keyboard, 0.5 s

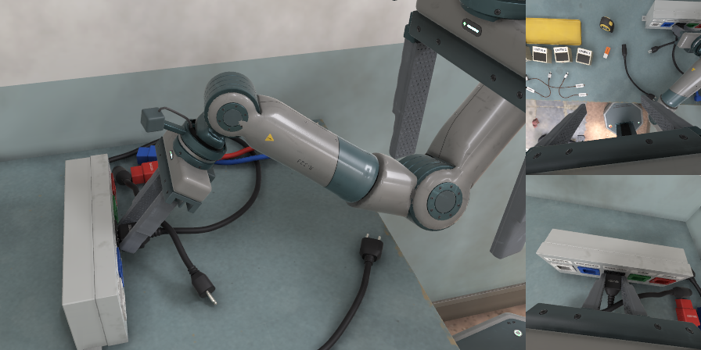R -192 608 605, -60 79 -15, -24 0 97, 34. L 166 317 374, 0 100 0, -42 0 91, 128. Camera 666, 1 63 77, 100 -1 0

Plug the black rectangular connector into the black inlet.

R> d1 z15
